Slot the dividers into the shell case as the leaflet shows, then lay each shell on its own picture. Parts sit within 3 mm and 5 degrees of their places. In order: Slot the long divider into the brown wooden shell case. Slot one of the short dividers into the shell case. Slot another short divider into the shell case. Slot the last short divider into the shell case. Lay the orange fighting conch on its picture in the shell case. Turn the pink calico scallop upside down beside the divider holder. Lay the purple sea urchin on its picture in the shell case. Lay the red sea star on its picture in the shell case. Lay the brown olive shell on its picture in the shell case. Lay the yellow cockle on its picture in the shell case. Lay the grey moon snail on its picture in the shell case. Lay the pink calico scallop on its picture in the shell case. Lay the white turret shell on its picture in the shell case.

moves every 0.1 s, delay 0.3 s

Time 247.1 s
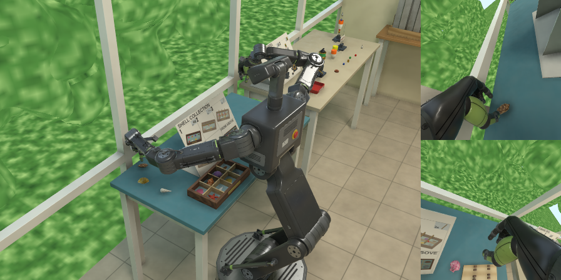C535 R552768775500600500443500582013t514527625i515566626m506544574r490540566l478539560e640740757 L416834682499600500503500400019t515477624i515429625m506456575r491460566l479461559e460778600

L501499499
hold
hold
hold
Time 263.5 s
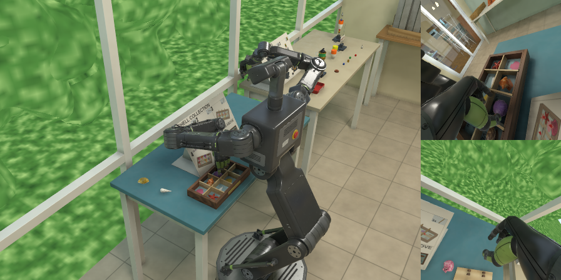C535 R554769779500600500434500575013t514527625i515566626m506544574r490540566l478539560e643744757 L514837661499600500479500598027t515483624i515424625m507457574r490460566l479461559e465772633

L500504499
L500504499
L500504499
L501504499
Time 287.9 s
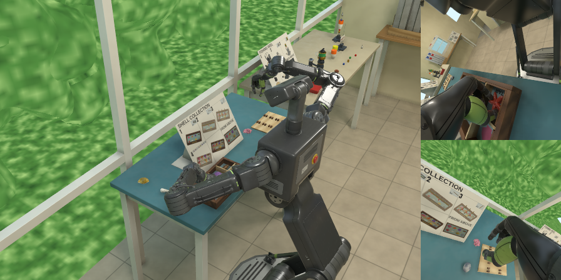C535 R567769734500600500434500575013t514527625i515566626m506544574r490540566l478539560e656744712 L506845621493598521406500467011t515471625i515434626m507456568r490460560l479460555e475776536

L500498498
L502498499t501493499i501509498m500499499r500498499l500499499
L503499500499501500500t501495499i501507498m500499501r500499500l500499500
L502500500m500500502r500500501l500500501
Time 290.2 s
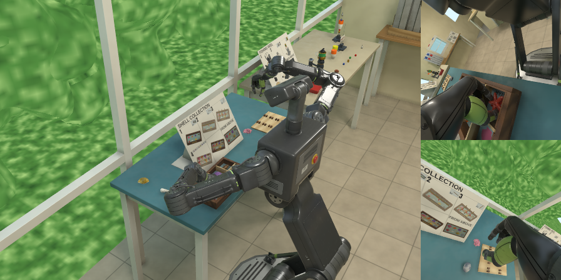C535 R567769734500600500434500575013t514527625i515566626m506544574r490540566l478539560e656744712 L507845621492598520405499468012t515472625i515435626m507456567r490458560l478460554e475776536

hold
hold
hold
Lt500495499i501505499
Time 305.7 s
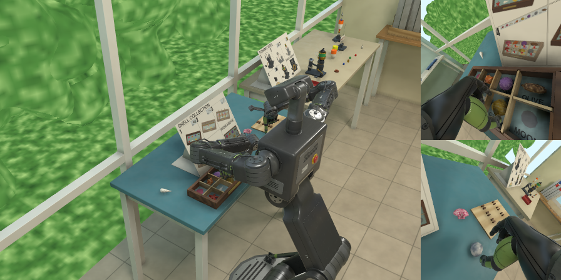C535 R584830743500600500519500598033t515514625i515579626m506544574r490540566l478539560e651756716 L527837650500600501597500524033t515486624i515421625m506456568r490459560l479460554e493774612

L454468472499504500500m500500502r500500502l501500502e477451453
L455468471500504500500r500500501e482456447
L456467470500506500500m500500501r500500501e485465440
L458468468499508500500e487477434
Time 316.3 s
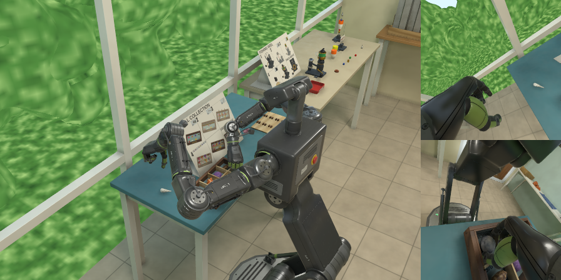C535 R540843666500600500519500402021t514522624i515571625m506545564r490542557l478541552e594767719 L450769585501600501588500452030t515484624i515422625m506456574r490460566l479461560e491747505

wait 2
Rt501503499i501496499
Rt501500500i500499500
R501498500t500498500i500502500
Rt500495500i500504500
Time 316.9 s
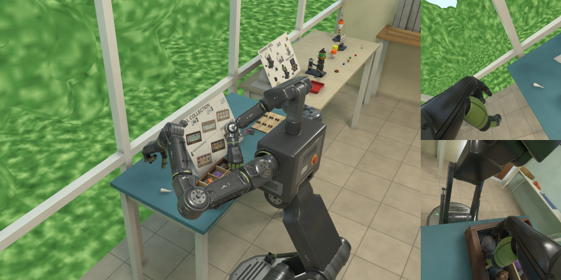C535 R540844666500600501519501402021t514523624i515571625m506545564r490542557l478541552e594768719 L450769585501600501588500452030t515484624i515422625m506456574r490460566l479461560e491747505

R501497501t500495500i500504500
R502495501
R501490501t500496500
R502484501500501500500
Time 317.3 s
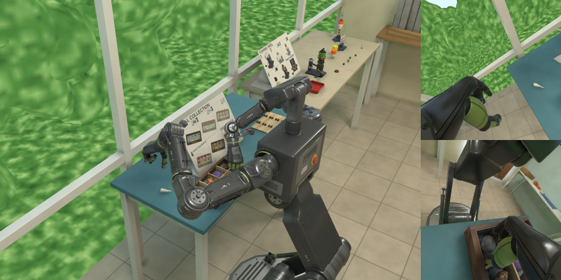C535 R540843666500600501519501402023t514521624i515574625m506545564r490542557l478541552e594768719 L450769585501600501588500452030t515484624i515422625m506456574r490460566l479461560e491747505

R506476508500504500500t501499500m500499503r500500502l500500502
R512471519500508501500m500499505r500500503l501498503
R520479534500515500500m500500506r500498506
R527491546499521500500m500500506l501498503
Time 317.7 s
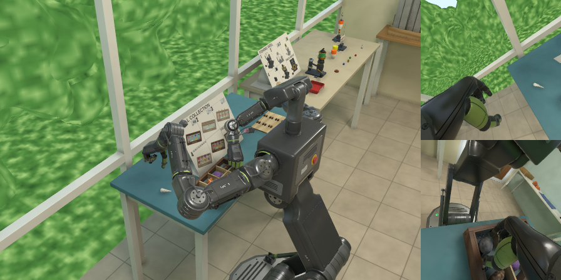C535 R540839666500600501518501402029t513517624i515576626m506545564r490542557l478541552e595766720 L450769585501600500588500452030t515484624i515422625m506456574r490460566l479461560e491747505

R528497552499523500500m500500505r500500503l500500502
R526498554500523500500r500500502l500500502
R523499555500523499500m500500502r500500502l500500502
R520499556500523499500
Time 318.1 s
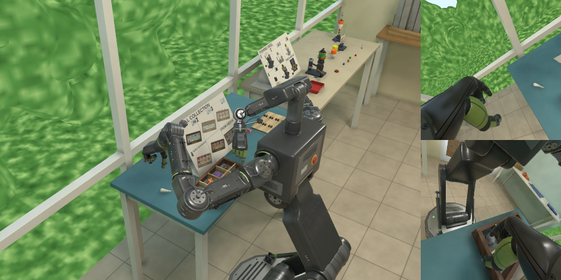C535 R548831680499600500496500400029t514517624i515577626m506544570r490541563l479539556e614761723 L450769585501600501588500452030t515484624i515422625m506456574r490460566l479461560e491747505

R516499557501522500500
R513499557501521500500r500499501l500501501e518495496
R510499558500521500500
R506498559500521500500
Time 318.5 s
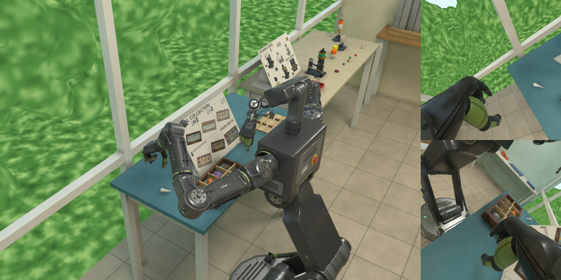C535 R558830704500600500462499408029t514517624i515577626m506544574r490541565l478538558e634760721 L450769586500600501588500452030t515484624i515422625m506456574r490460566l479461560e491747505

R503499559501520499500
R499499558501519500500
R498499556501518500500
R499501552501517500500
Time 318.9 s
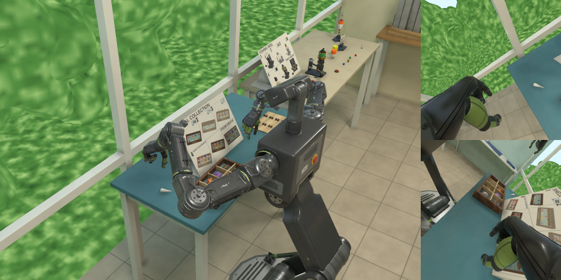C535 R563830730499600499434499425029t514517624i515577626m506544574r490540566l478539559e639760720 L450769586500600500588500452030t515484624i515422625m506456574r490460566l479461560e491747505

R499505540501513500500
R499510527501509500500
R499510513
R499507504501501500500
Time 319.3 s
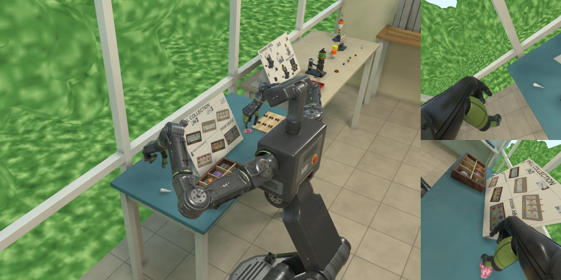C535 R563830755499600499416499446029t514517624i515577626m506544574r490540566l478539559e632762722 L450769586500600500588500452030t515484624i515422625m506456574r490460566l479461560e491747505

hold
hold
hold
hold
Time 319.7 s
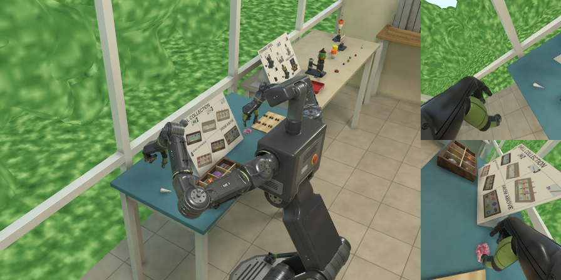C535 R562835763499600500412499453029t514517624i515577626m506544574r490540566l478539559e626765722 L450769586500600500588500452030t515484624i515422625m506456574r490460566l479461560e491747505

hold
hold
R500499498
hold
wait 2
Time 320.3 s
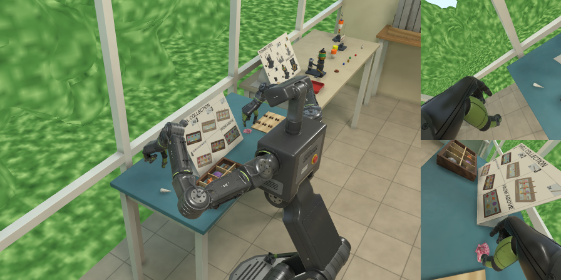C535 R562835763499600500412499453029t514517624i515577626m506544574r490540566l478539559e626765722 L450769586500600500588500452030t515484624i515422625m506456574r490460566l479461560e491747505

R501502499t501512500i501487500
R501507499500501500500
R501512498t501511500i501487499
R501516498t500503500
R501516499t500502500i500497500
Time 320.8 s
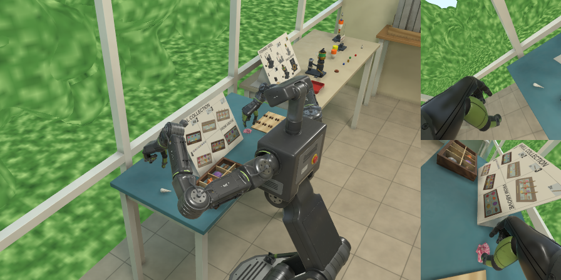C535 R562836763499600500411499454021t515522624i515571626m506544574r490540566l478539559e626765722 L450769586500600500588500452030t515484624i515422625m506456574r490460566l479461560e491747505

R501514499t500502500
R501510499t499500500i499500500
R501507499t500505499i500495499m500500499r500501499l501500499
R501504499t500502500i499500500m500500501r500501500l501500500
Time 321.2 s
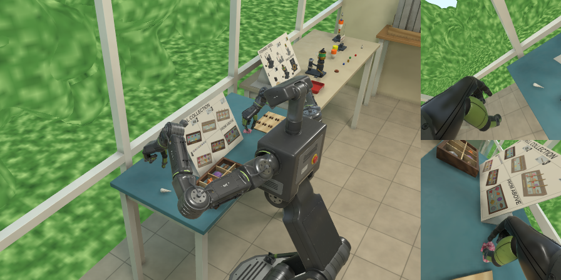C535 R562843762499600500411499454009t515529624i516562625m506544574r490540566l478539559e625768722 L450769586500600500588500452030t515484624i515422625m506456574r490460566l479461560e491747505

R501502499t500503499i500497499m500500499r500500499
Rt501505499i501495499m500500497r500500497l500500498
Rt500500501i500502500m500500501r500500501l500500501
Rm500500501r500500501l500500501
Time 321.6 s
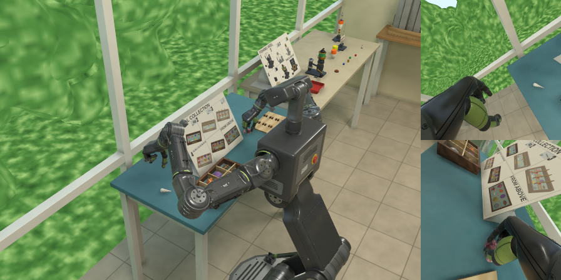C535 R562846762499600500411499454005t515532624i516560625m506544574r490541566l479539559e624770722 L450769586500600500588500452030t515484624i515422625m506456574r490460566l479461560e491747505

Ri499505501
hold
R501500499
R501501499
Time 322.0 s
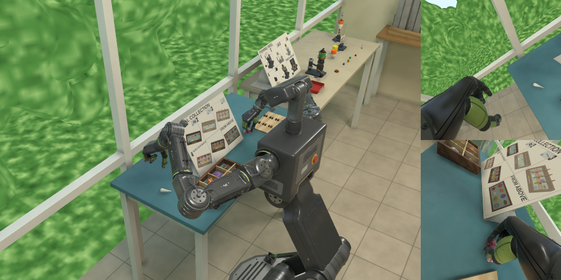C535 R562846762499600500411499454005t515533625i516561625m506544574r490540566l479539559e624770722 L450769586500600500588500452030t515484624i515422625m506456574r490460566l479461560e491747505

R500502499
hold
R501501499
R501502499
R501499499t500500499
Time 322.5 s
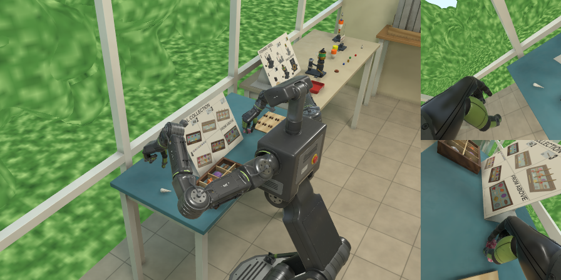C535 R562847762499600500411499454006t515532625i515562625m506544574r490540566l479539560e623771722 L450769586500600500588500452030t515484624i515422625m506456574r490460566l479461560e491747505

hold
hold
R500499500
hold
hold
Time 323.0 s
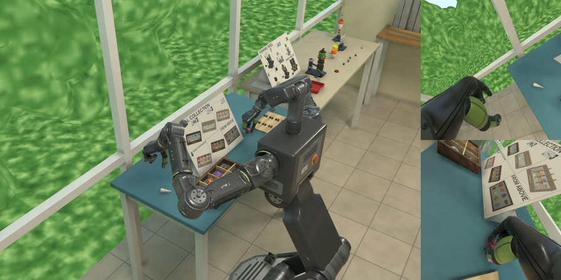C535 R562847762499600500411500454006t515532624i515562625m506544574r490540566l479539560e623771722 L450769586500600500588500452030t515484624i515422625m506456574r490460566l479461560e491747505

R501499499t499502500i500497500
R501500499t500503500i501495500
R501501499
Rt500504501
R501502499t500501500
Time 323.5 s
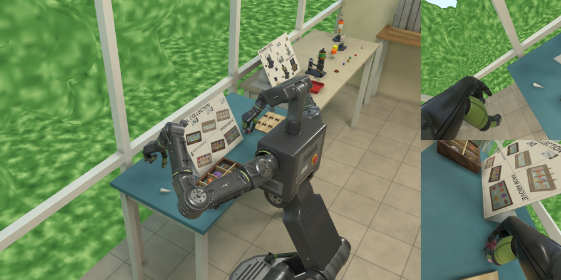C535 R562847762499600500411499454005t515532624i515561626m506544574r490540566l479539560e623771722 L450769586500600500588500452030t515484624i515422625m506456574r490460566l479461560e491747505

Rt501505499i501492498m500500499r500500499l500500499
Rt501510496i502488496m500500497r500500497l500500497
R501502500t501512496i502487496l501500497
Rm500500497r500500497
Rm500500497r500500497l501501498
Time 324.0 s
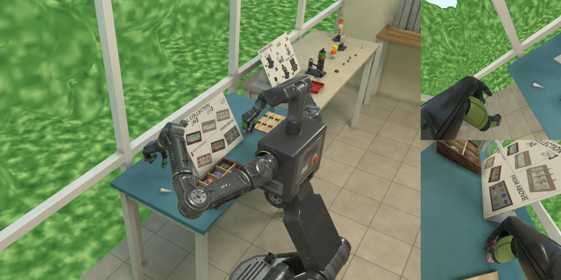C535 R562847762499600500411499454001t515534624i516557625m506544574r490540566l479539559e623771722 L450769585500600501588500452030t515484624i515422625m506456574r490460566l479461560e491747505

Rm500500497l501501498
hold
Rm500500497r500500497l500500498
hold
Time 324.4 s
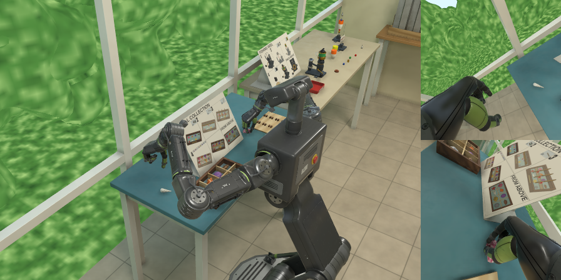C535 R562847762499600500411499454000t515535624i517556626m506544570r490540562l479540556e623771722 L450769585501600500588500452030t515484624i515422625m506456574r490460566l479461560e491747505

Rt501511497i501490496m500500497l500500498
Rm500500497r500501498l500501498
R502501500t501510497
R502500500m500501498
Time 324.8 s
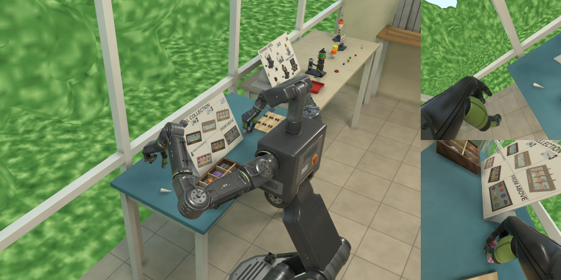C535 R562847762499600500411499454000t515535624i517556626m507544566r490540559l479540553e623771722 L450769585500600500588500452030t515484624i515422625m506456574r490460566l479461560e491747505

R502498500r500501499l500501499
R502497499
R501495499
R501494499r499501499
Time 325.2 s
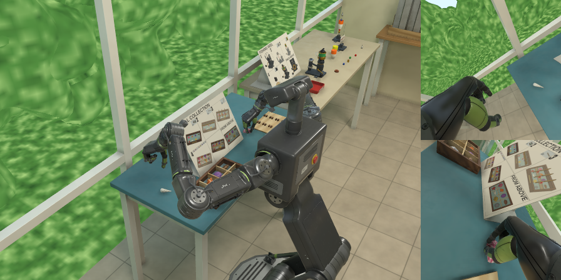C535 R562847762499600500411499454001t515535624i516556625m507545563r490541557l478541552e623771722 L450769586501600500588500452030t515484624i515422625m506456574r490460566l479461560e491747505

R500495499
hold
hold
hold
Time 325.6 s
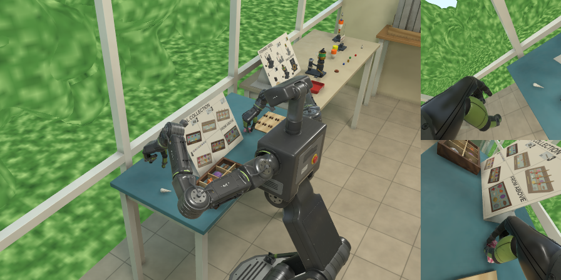C535 R562845762499600500411499454001t515535624i516556625m507545563r490542556l478542551e624770722 L450769586500600500588500452030t515484624i515422625m506456574r490460566l479461560e491747505

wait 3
R501490499
R501480499
R502469499
R505462496500499500500
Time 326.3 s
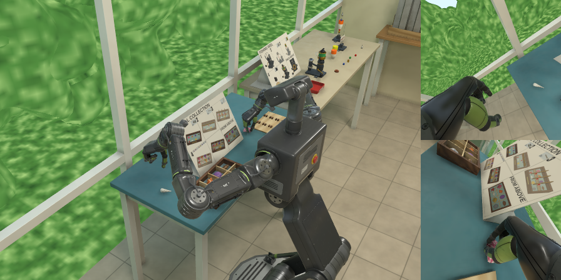C535 R562845762499600500411499454001t515535624i516556625m507545563r490542556l478542551e624770722 L450769586500600500588500452030t515484624i515422625m506456574r490460566l479461560e491747505

R514462484500495500500
R520468471499492500500
R508480459499492500500
R490491449500492500500
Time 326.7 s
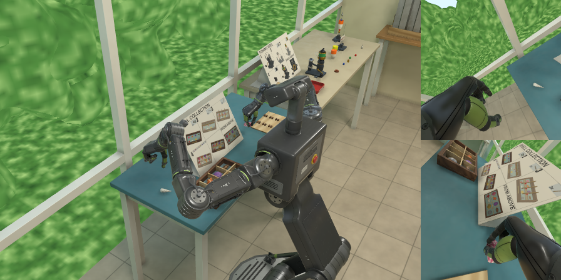C535 R563833762499600500411500454001t515535624i516556625m507545563r490542556l478542551e629764722 L450769586500600500588500452030t515484624i515422625m506456574r490460566l479461560e491747505

R479497445500493500500
R475498446499494500500
R474499447499495500500
R473500447500495500500e488497504
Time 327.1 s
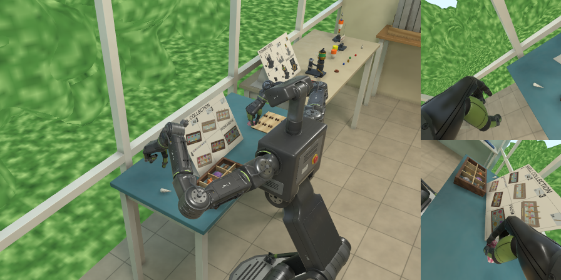C535 R566824745500600501418500443001t515535624i516556625m507545563r490542556l478542551e642759719 L450768586500600500588500452030t515484624i515422625m506456574r490460566l479461560e491747505

R473501447500495500500e483496505
R473501448499495501500e478497506
R472501449499496501500e473500505
R472501449500496500500e468501505
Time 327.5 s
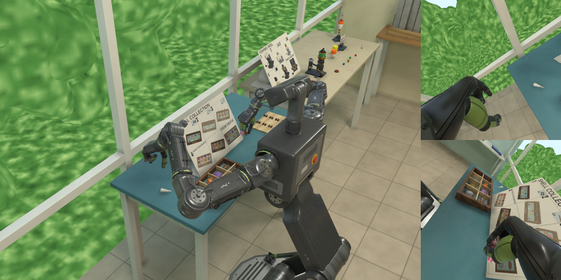C535 R554825722500600501423501437001t515535624i516556625m507545563r490542556l478542551e640759720 L450769586501600500588500452030t515484624i515422625m506456574r490460566l479461560e491747505

R472502448500496500500e463498505
R472502449500496501500
R471501450500495501500
R471501449499495500500
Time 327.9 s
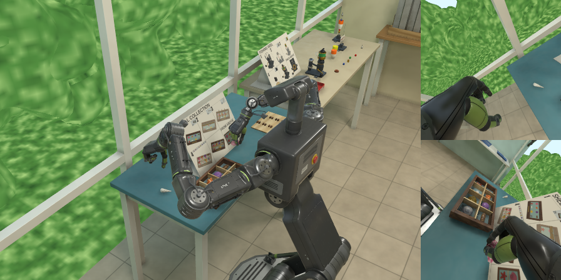C535 R541825699500600501427501431001t515535624i516556625m507545563r490542556l478542551e628758723 L450769586500600500588500452030t515484624i515422625m506456574r490460566l479461560e491747505

R472502449499496500500
R472502450500496501500
R472502450500496501500
R472502450500496501500
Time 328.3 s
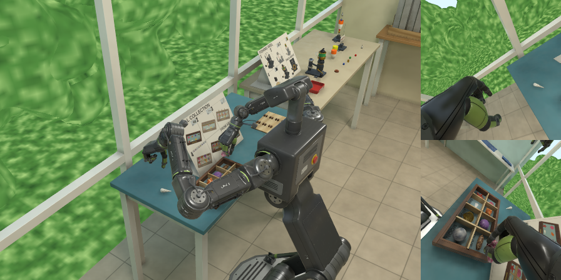C535 R527827677501600500432501426001t515535624i516556625m507545563r490542556l478542551e608757723 L450769585500600500588500452030t515484624i515422625m506456574r490460566l479461560e491747505

R472502450500496501500e450498477
R472501450500496501500
R473502452500496501500
R476505456500496501500
